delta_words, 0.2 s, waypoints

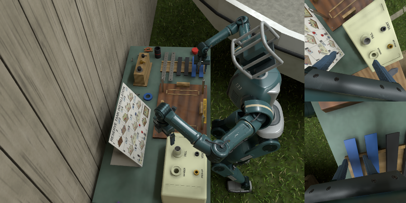R 236 1564 1533, 0 100 1, -99 0 12, 46. L -35 1301 824, 0 100 0, 62 0 -79, 110. Base. Camera 1593, -6 78 63, 100 8 0

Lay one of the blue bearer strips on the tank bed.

R right 0 close 40 B500500500
